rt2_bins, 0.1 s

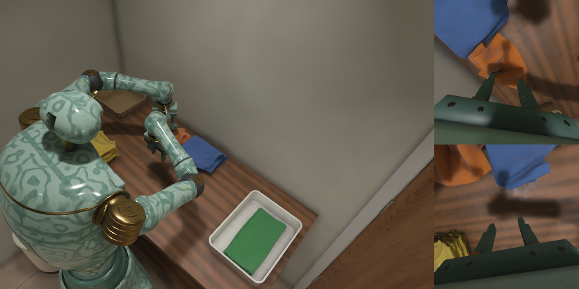R 424 62 145, 5 2 -100, 12 -99 -2, 48. L 574 194 146, 7 4 -100, -73 68 -3, 48. Base. Camera -112 -660 1249, 53 40 -75, 69 -71 10

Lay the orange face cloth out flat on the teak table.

0 128 128 128 128 128 128 144 128 128 128 128 128 128 143 126 141 133
